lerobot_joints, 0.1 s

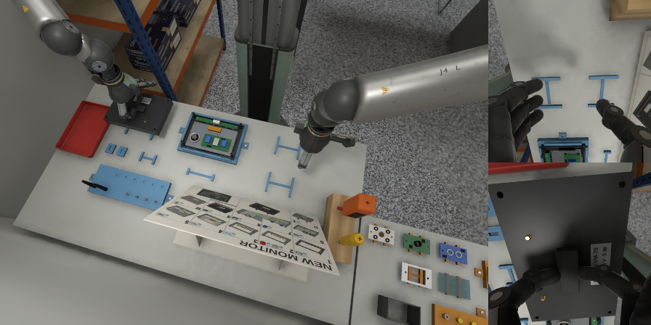R joints 68 74 -115 121 -50 -27 -51, 298 -355 86, 0 1 -100, -100 0 0, 18, tips 0 -20 128, 23 104 128, 0 16 130, -23 104 128. L joints 84 47 -125 126 -60 -25 -23, 329 224 130, -1 1 -100, 99 -11 -1, 69, tips 0 44 145, 23 -43 147, 0 -43 147, -23 -43 147. Torso joints 925. Base. Camera 642 134 789, -33 -11 -94, -27 96 -2
{"right_j1.pos": 67.6, "right_j2.pos": 74.0, "right_j3.pos": -114.5, "right_j4.pos": 121.0, "right_j5.pos": -50.2, "right_j6.pos": -27.3, "right_j7.pos": -51.5, "right_grip.pos": 14, "right_thumb_x.pos": 0.0, "right_thumb_y.pos": -19.6, "right_thumb_z.pos": 128.3, "right_index_x.pos": 23.0, "right_index_y.pos": 103.7, "right_index_z.pos": 128.1, "right_middle_x.pos": 0.0, "right_middle_y.pos": 16.0, "right_middle_z.pos": 130.3, "right_ring_x.pos": -23.0, "right_ring_y.pos": 103.8, "right_ring_z.pos": 128.1, "left_j1.pos": 84.4, "left_j2.pos": 47.3, "left_j3.pos": -124.6, "left_j4.pos": 126.3, "left_j5.pos": -59.5, "left_j6.pos": -24.8, "left_j7.pos": -22.7, "left_grip.pos": 55, "left_thumb_x.pos": 0.0, "left_thumb_y.pos": 44.0, "left_thumb_z.pos": 145.1, "left_index_x.pos": 23.0, "left_index_y.pos": -42.5, "left_index_z.pos": 146.9, "left_middle_x.pos": 0.0, "left_middle_y.pos": -42.5, "left_middle_z.pos": 146.9, "left_ring_x.pos": -23.0, "left_ring_y.pos": -42.5, "left_ring_z.pos": 146.9, "t1.pos": 925.0, "forward.pos": 0.0, "left.pos": 0.0, "turn_left.pos": 0.0}

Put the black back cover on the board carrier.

{"right_j1.pos": 70.4, "right_j2.pos": 68.5, "right_j3.pos": -115.7, "right_j4.pos": 124.7, "right_j5.pos": -54.8, "right_j6.pos": -29.5, "right_j7.pos": -41.5, "right_grip.pos": 2, "right_thumb_x.pos": 0.0, "right_thumb_y.pos": -3.3, "right_thumb_z.pos": 118.8, "right_index_x.pos": 23.0, "right_index_y.pos": 103.2, "right_index_z.pos": 127.7, "right_middle_x.pos": 0.0, "right_middle_y.pos": -10.3, "right_middle_z.pos": 112.4, "right_ring_x.pos": -23.0, "right_ring_y.pos": 103.9, "right_ring_z.pos": 128.4, "left_j1.pos": 84.6, "left_j2.pos": 47.3, "left_j3.pos": -124.6, "left_j4.pos": 126.3, "left_j5.pos": -59.6, "left_j6.pos": -24.6, "left_j7.pos": -22.8, "left_grip.pos": 55, "left_thumb_x.pos": 0.0, "left_thumb_y.pos": 44.5, "left_thumb_z.pos": 145.1, "left_index_x.pos": 23.0, "left_index_y.pos": -42.5, "left_index_z.pos": 146.9, "left_middle_x.pos": 0.0, "left_middle_y.pos": -42.5, "left_middle_z.pos": 146.9, "left_ring_x.pos": -23.0, "left_ring_y.pos": -42.5, "left_ring_z.pos": 146.9, "t1.pos": 924.1, "forward.pos": 0.0, "left.pos": 0.0, "turn_left.pos": 0.0}
